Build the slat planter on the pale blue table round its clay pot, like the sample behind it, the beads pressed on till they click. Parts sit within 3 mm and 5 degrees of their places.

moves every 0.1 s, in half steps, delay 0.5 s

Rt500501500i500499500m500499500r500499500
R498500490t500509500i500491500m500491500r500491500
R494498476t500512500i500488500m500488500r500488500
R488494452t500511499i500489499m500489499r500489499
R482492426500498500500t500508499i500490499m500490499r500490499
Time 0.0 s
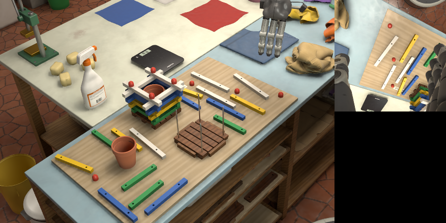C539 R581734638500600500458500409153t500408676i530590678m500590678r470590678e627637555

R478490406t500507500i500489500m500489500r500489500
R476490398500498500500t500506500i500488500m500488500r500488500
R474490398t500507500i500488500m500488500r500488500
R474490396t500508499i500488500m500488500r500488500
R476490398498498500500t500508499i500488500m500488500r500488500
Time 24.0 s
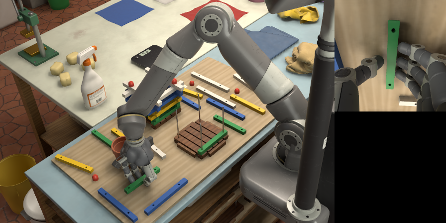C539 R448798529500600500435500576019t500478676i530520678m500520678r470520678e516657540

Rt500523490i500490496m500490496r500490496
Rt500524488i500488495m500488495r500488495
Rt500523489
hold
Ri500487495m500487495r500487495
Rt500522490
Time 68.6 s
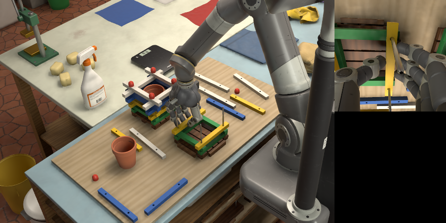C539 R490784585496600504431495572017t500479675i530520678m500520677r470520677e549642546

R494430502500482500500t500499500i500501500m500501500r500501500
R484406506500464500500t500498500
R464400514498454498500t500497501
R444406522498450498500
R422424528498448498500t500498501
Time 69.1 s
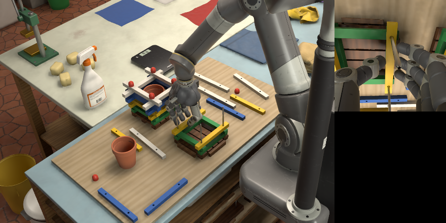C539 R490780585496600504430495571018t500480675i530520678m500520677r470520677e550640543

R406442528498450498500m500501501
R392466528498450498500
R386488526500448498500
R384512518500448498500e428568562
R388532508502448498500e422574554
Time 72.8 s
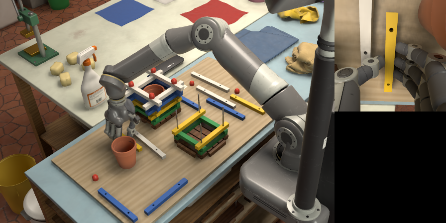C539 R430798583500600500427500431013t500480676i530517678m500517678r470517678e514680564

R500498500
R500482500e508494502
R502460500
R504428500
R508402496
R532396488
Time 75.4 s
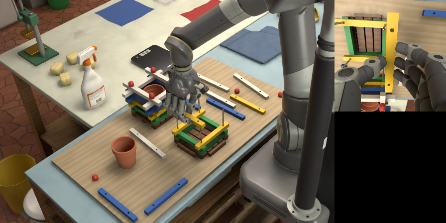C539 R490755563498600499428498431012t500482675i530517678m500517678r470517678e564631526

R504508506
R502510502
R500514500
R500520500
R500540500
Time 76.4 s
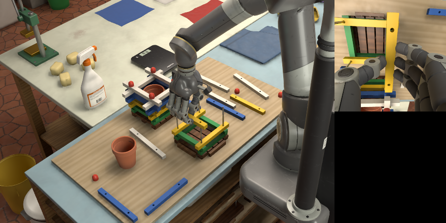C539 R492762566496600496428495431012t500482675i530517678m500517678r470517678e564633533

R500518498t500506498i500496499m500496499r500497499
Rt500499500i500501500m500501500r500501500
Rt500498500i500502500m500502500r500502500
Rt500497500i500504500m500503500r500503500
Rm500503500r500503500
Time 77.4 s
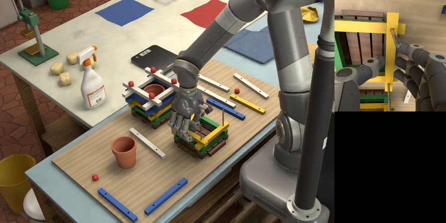C539 R492780567496600497428495431019t500478675i530520678m500520678r470520678e559639545

Rt500499500
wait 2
R500484500
R502462502t500498500i500502500m500502500r500502500
R516436512
R532422526500500498500m500501500
R554430544
R574448560500500498500e536484462
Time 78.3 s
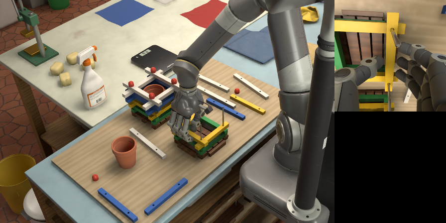C539 R492778567496600497428494431025t500475676i530523678m500523678r470523678e560639544

R586466572
R590480576500500498500
R590494574
R588504574502500496500
R590512574
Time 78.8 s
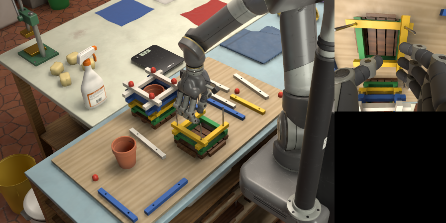C539 R503761576496600498428496431028t500473676i530525678m500524678r470525678e569632530

R588522572
R586532570502500498500
R582542568504500496500e538528552
R576556564
R570570558
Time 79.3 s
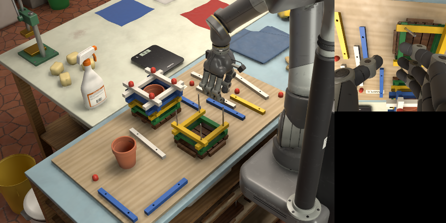C539 R528759597498600498428497430028t500473676i530525678m500524678r470525678e577633533

R554582544502500498500
R536586532
R518570518
R506546506
R498522500
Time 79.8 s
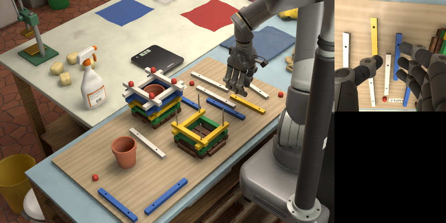C539 R551773616499600499428498430028t500473676i530525678m500524678r470525678e588642549

hold
hold
hold
R500518498
R498534500
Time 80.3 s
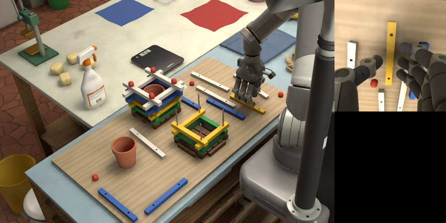C539 R556789621500600499428499430028t500473676i530525678m500524678r470525678e590650560

R498536502
R500528500
R500518498
hold
R500502500
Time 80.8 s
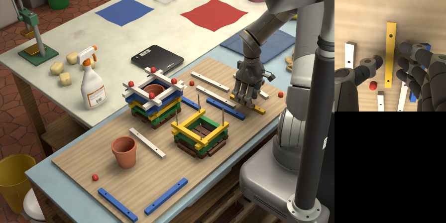C539 R556793621500600500428500430028t500473676i530525678m500524678r470525678e590652562

hold
Rt500508500i500491500m500491500r500492500
Rt500504499i500498499m500497499r500498499
Rt500513496i500493498m500492498r500493498
Rt500521491i500489496m500488496r500489496
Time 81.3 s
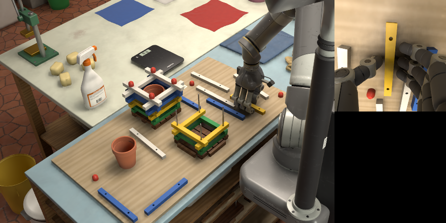C539 R556798621500600500428500430028t500473676i530525678m500524678r470525678e589654565

Rt500522490i500487496m500487496r500488496
Rt500519492r500489497
Rm500488496
hold
hold
R500484500
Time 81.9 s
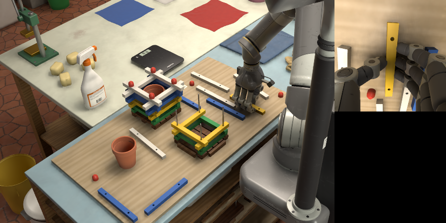C539 R556798621500600500428500430013t500482674i530518677m500518677r470518677e589654565

R500464498
R494436494
R484414486498500502500
R470408472
R456412458498500502500
R442422448496500502500
R436432442496502502500
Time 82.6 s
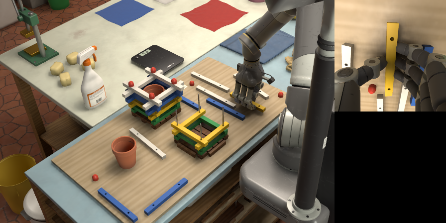C539 R555790620500600500428500430012t500482674i530518677m500518677r470518677e589650560

R432440436496502504500
R428446434496500504500e476474444
R424452432496500504500
R424460430494500504500
R424472430
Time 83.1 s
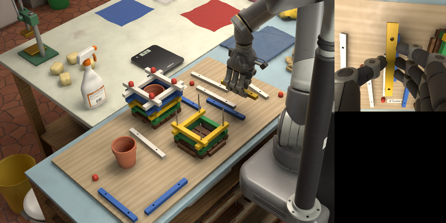C539 R542767608498600498428497431012t500482674i530518677m500518677r470518677e583637541

R430484436
R450500456
R472510476498500502500
R488510490
Rt500518492r500489495
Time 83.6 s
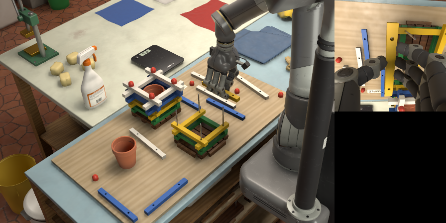C539 R522754589495600496428494431012t500482674i530518677m500518677r470518677e575631526

hold
hold
R506502508
R510502514498498502500
R510504516
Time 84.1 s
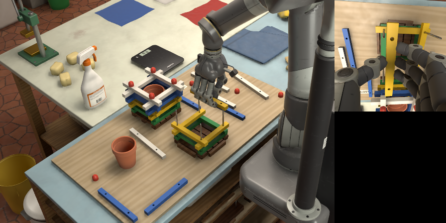C539 R514755582495600495428493431012t500482674i530518677m500518677r470518677e572630524

R508506512
R502506506
R500508502
R500514500
R500522500
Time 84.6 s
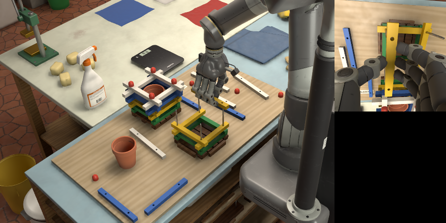C539 R516756584494600494428491431012t500482674i530518677m500518677r470518677e574631527

R500540500
R500558500
R500570500
R500572500
R500558498
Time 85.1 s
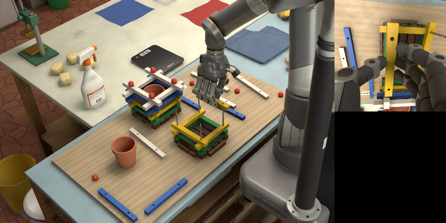C539 R516760585494600494428491431012t500482674i530518677m500518677r470518677e574632531

R500540498t500514494i500492497m500491496r500492497
R500518500t500505498i500497499m500497499r500497499
Rt500499500i500501500m500501500r500501500
Rt500498500i500502500m500502500r500502500
Ri500502500m500502500r500502500
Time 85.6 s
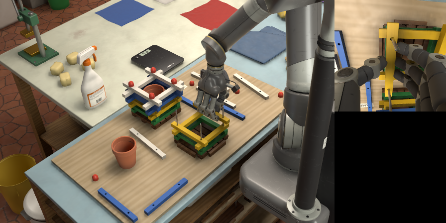C539 R516777585494600493428491431012t500482674i530518677m500518677r470518677e574638545

R500500500
hold
hold
R500482500r500499500
R498458498t500498500i500502500m500502500r500501500
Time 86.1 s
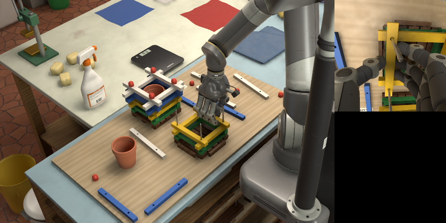C539 R516780585494600494428491431017t500480674i530520677m500520678r470520677e574639547

R488428488t500497500m500503500r500502500
R472410474502500498500t500496501i500503500m500503500r500503500
R448418452t500496502i500502501r500503501
R426440434500500498500m500502500
R414464424500500498500t500497501i500501501e476492470
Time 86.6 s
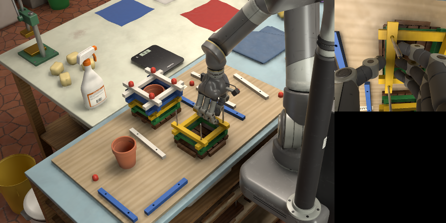C539 R516775585494600494428491431018t500479674i530521677m500521678r470520677e574637543

R410480420500500498500i500501500
R408492420500500498500r500501500
R406502418
R408512418500500500500
R410516420502500500500
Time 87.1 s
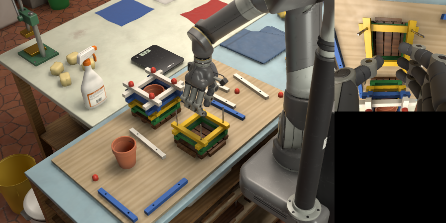C539 R503757573495600496428494431026t500475676i530524678m500524678r470524678e570631526

R410522420
R410526420502500500500
R410530422
R412534422500500500500
R414538422500498500500
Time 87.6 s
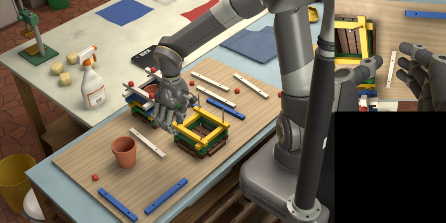C539 R478757550497600497428496431028t500473676i530525678m500525678r470524678e560633529

R414542424502498500500
R416548426502500500500e404554498
R420556430e408558494
R428566438502500502500e412562486
R438570446
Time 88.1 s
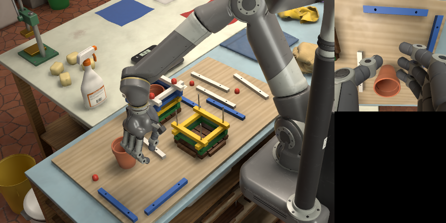C539 R451767525500600498428499430028t500473676i530525678m500525678r470525678e533644538

R460560466
R482542486
R496520498
hold
R500500504
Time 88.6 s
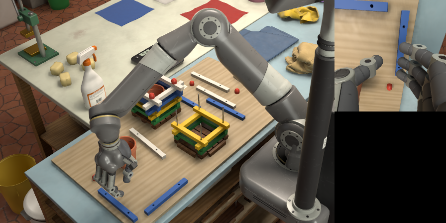C539 R430784506501600500428501430028t500473676i530525678m500525678r470525678e507661534

hold
hold
hold
R500516500
R500534500
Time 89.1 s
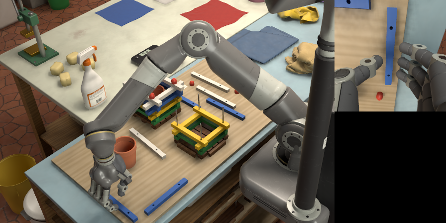C539 R427789504500600500428500430028t500473676i530525678m500525678r470525678e503665533

R500538498
R500528498
R502516500
R500508502
R500502500
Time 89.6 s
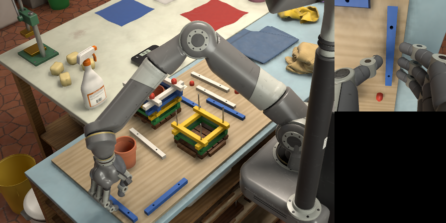C539 R427793504500600500428500430028t500473676i530525678m500525678r470525678e502667534

hold
R500500500t500504500i500496500m500497500r500496500
Rt500511500i500489500m500489500r500489500
Rt500509497i500496499m500496499r500496499
Rt500518493i500491497m500491497r500492497
